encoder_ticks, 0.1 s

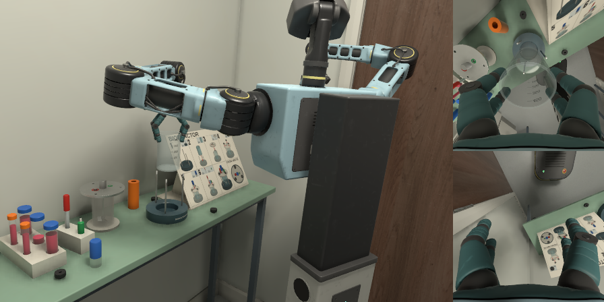R joints -2 125 24 115 -49 92 124, 367 -302 411, 0 0 -100, 0 100 0, 112, tips 19 -66 131, 19 66 131, -19 66 131, -19 -66 131. L joints 106 61 -95 110 -79 96 -51, 442 249 294, -1 0 -100, -18 -98 0, 65, tips 20 39 130, 19 -42 131, -19 -39 131, -19 38 131. Torso joints 769. Base. Camera -627 680 546, 82 -51 -24, -51 -86 8
2030,3470,2322,3359,1486,3094,3462,112,19,-66,131,19,66,131,-19,66,131,-19,-66,131,3255,2738,970,3301,1146,3141,1471,65,20,39,130,19,-42,131,-19,-39,131,-19,38,131,769,0,0,2048

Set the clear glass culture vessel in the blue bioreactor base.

2031,3470,2322,3360,1486,3095,3462,112,19,-66,131,19,66,131,-19,66,131,-19,-66,131,3237,2738,963,3308,1129,3119,1475,50,18,4,120,20,14,107,-18,13,108,-18,-13,109,769,0,0,2048
